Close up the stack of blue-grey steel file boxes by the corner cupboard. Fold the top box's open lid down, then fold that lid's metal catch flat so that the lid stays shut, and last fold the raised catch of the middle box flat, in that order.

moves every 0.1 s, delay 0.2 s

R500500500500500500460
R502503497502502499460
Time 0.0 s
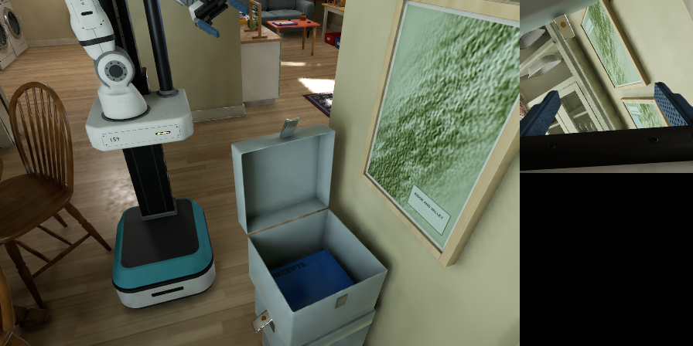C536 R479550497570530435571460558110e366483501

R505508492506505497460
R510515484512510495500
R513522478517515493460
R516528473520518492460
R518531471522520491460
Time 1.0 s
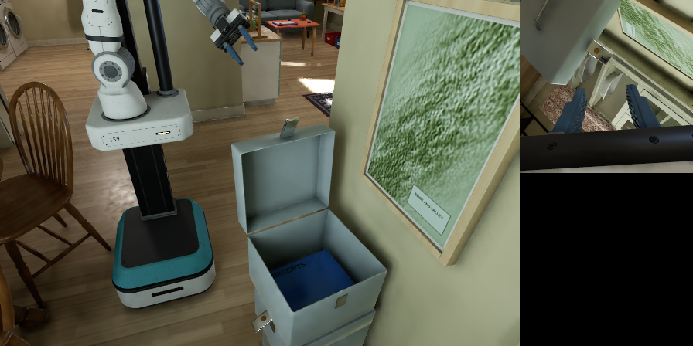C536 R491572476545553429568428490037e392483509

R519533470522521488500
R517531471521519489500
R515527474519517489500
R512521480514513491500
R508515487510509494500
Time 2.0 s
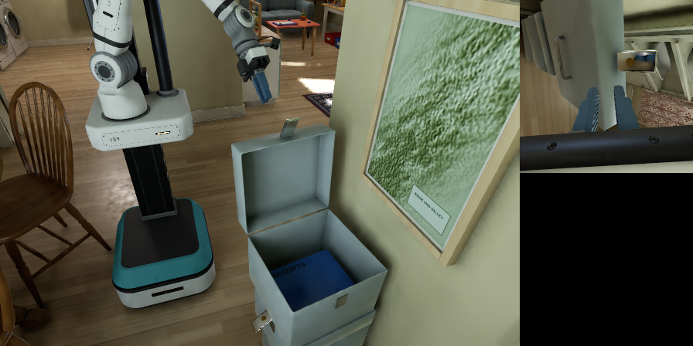C536 R502593457532574442531433432017e413488502

R500501500
R500505500e500506500
R500512500e500513500
R500518500e499519500
R500523500e501522500
R500528500e504524499
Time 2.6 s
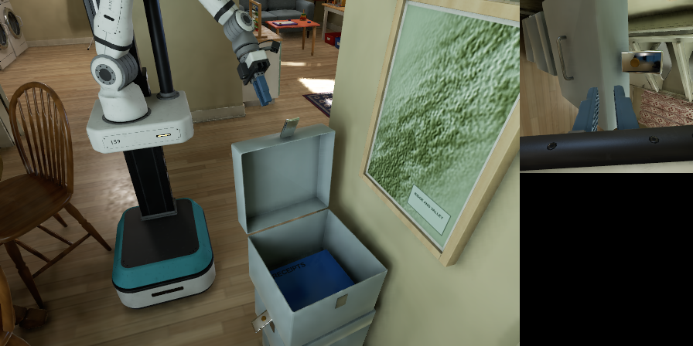C536 R502596457533574442531433432017e413490502

R500526500e503523500
R500522500e501522500
R499520500e499521500
R500522500e500522500
R500523500e500522500
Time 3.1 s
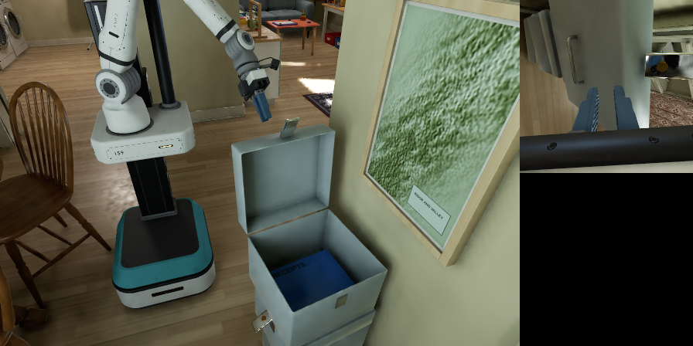C536 R502610457533574441531433432017e414504502

R500523500e501522500
R500520500e500521500
R500520500e500521500
R500521500e500521500
R499521500e500521500
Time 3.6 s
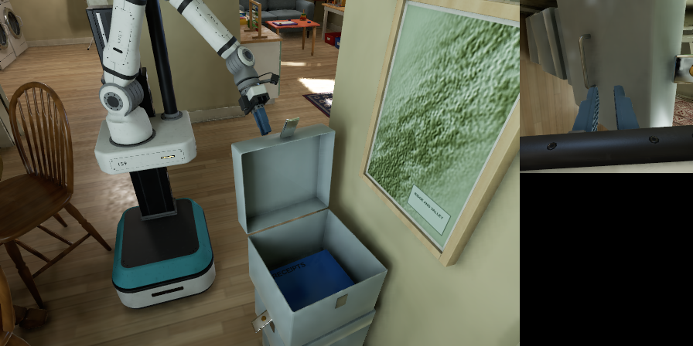C536 R503620457533574441531433432017e414513502

R500520500e499521500
R500520500e499522500
R500522500e500523500
R500521500e499522500
R500518500e497521500
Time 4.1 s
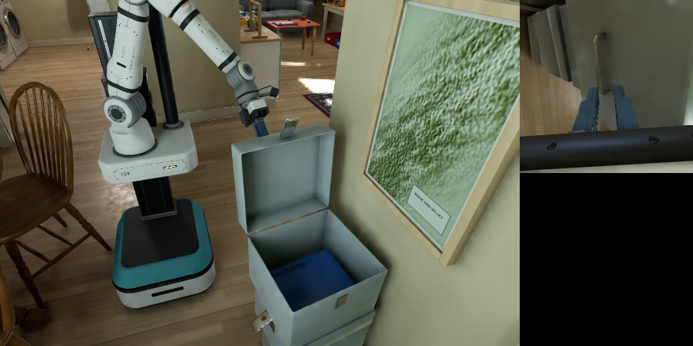C536 R502631457533574442531433432017e414524502

R500512500e496517501
R500506500e497509500
hold
hold
hold
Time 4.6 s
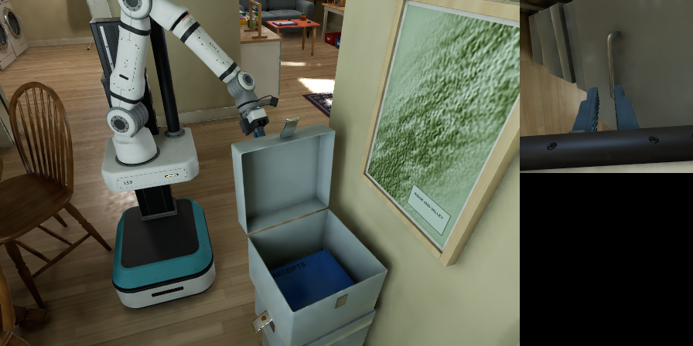C536 R502637457533574442531433432017e413533502

hold
R502506492
R504512485
R507516480
R507517481
R507517483
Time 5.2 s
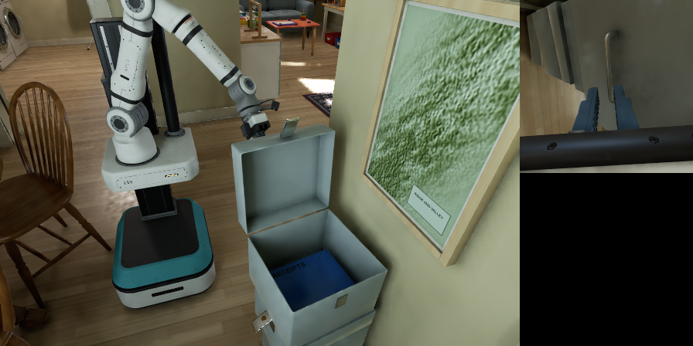C536 R504641453532574442531433432017e415534501

R507516486
R506513489
R504510492
R502506495
hold
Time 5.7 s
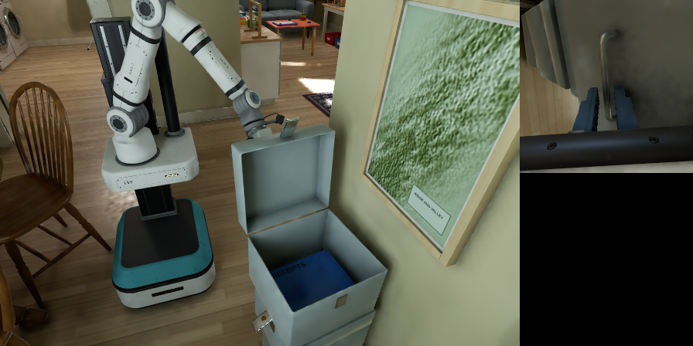C536 R507648446533574442531433432017e424538496

hold
R501503498500500500490
hold
hold
hold
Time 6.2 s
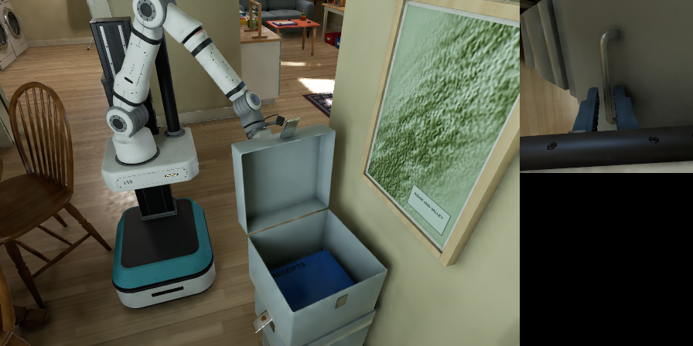C536 R507649445533574441531432433015e425538496

hold
R500501500
R500501500500500501497
hold
hold
R503495492501500501500
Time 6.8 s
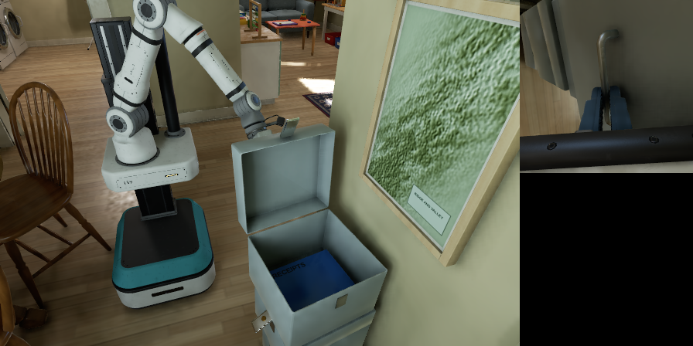C536 R507649445533574441530433432008e425539496

R507489483502500501500
R511484472503500501500
R514484467504500502500
R515486463504500503500
R516490461504499503500
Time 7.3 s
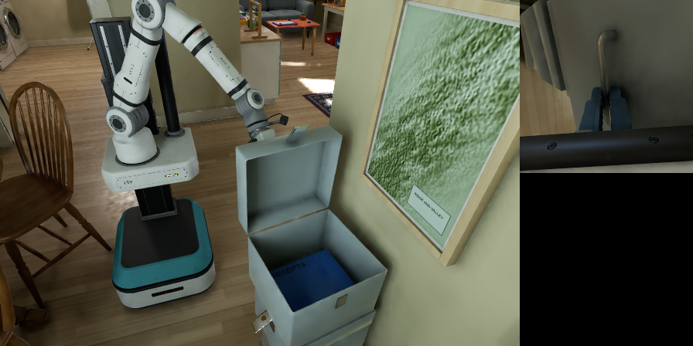C536 R510646440532576443530435430008e425539493

R516494460504499502500
R516498460504500502500
R516503460504500502500
R516507461504500503500
R516512462504500502500
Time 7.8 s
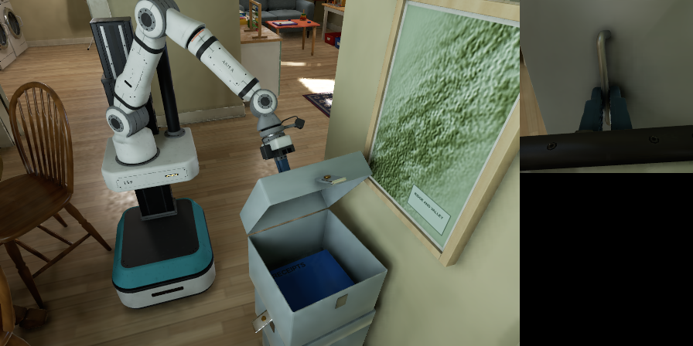C536 R519642419528582451533443425008e432545482

R515515464504500502500
R514519466504500502500
R513522468504500502500
R511523473503500502500
R508521479503500502500
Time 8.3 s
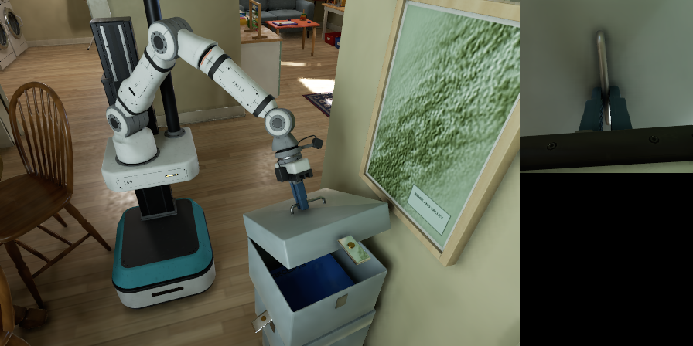C536 R528649401525587458536451421008e442559469

R505515486
R503509491501500501500
R501504494
R500502496500500500500
R500501497
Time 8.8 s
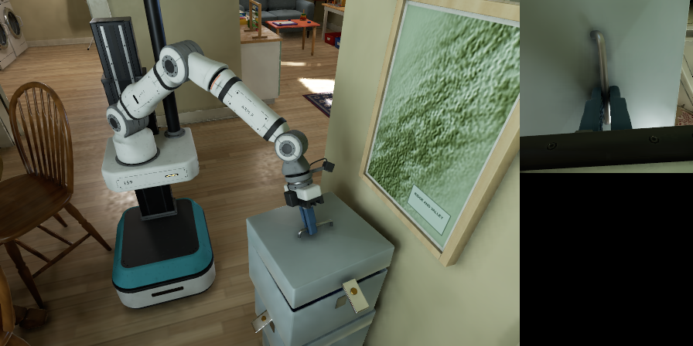C536 R531658393523589462537455419008e447567463

R500500498500500500500
R500499498
R499499498
R499499498500500500500
hold
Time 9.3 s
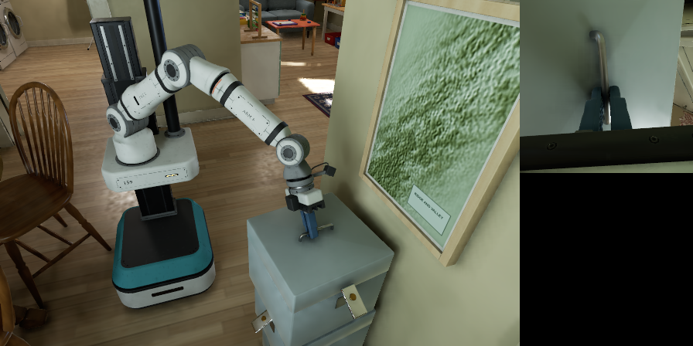C536 R532660392523590462537456418008e447569462

hold
R499499499500502500500
R499500499500504500500
R499500499500505500500
R499500500500507500500
R498500501500508499500
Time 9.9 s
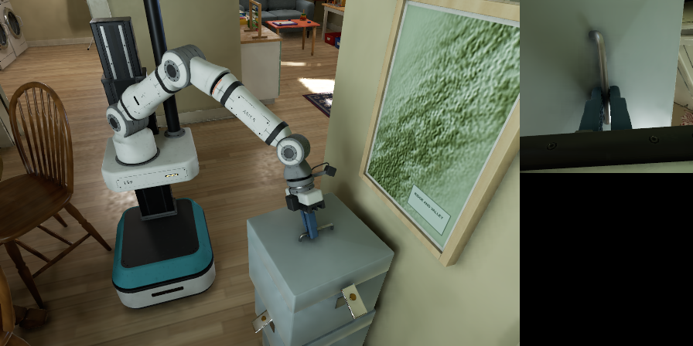C536 R532660392522590462536456417008e448569462

R496500503500509499500
R495500505500510500500
R494500507501510500500
R495500508501510500500
R495500509501511499500
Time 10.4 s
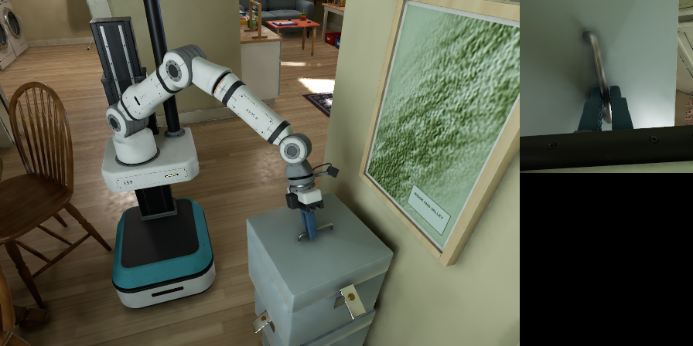C536 R531660392518590459526456414010e448569463

R496500509501511499500
R496500508501511499500
R495500507501511500500
R495500507500511499500
R497500508500510499500
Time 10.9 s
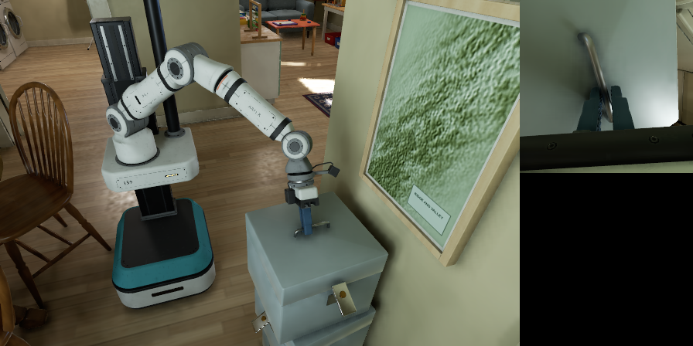C536 R528660395512590457513456411011e449568465

R497500508501510499500
R498500507501509499500
R497500505501508499500
R498500505500508499500
R498500505500507499500
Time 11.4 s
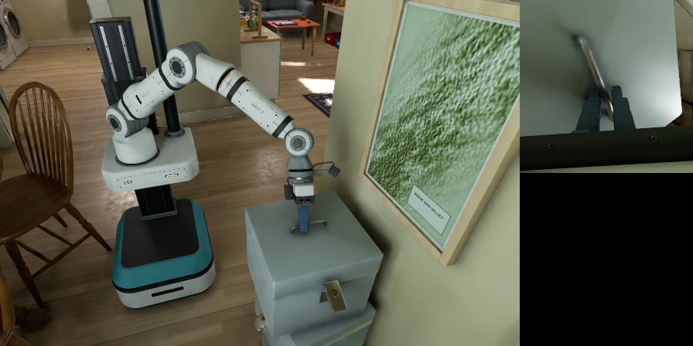C536 R526660398505590456500456410013e450568467

hold
hold
hold
R501500503501507499500
R501500503501510499500
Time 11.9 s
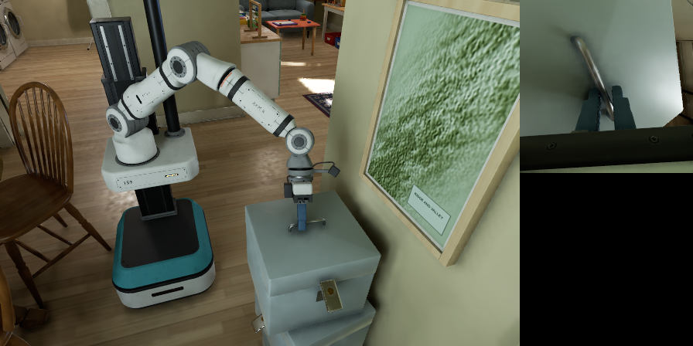C536 R525660399503590456495456411013e450568467

R503500503501512499500
R504500504500512499500
R506500505500512499500
R506500504500511499500
R506500503500511498500
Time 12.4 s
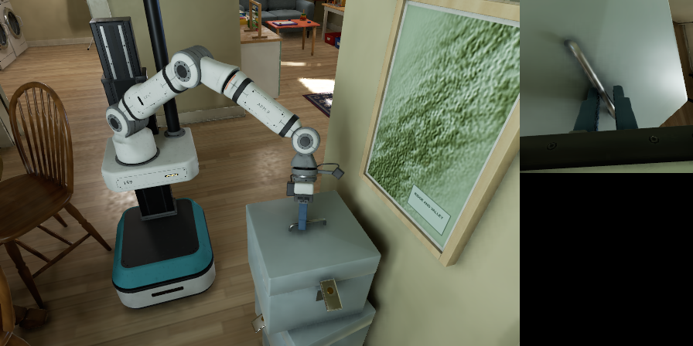C536 R526660400495590456482456412016e453572467

R506500503500511498500
R506500503500511498500
R506500502500510498500
R505500502500510498500
R505500502500509499500
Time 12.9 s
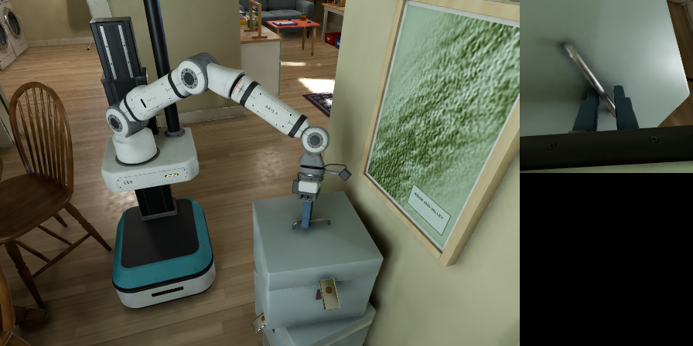C536 R528660401490590457470456415017e456576467

R505500503500508499500
R504500503500507499500
R503500501
hold
R501500500499503498500
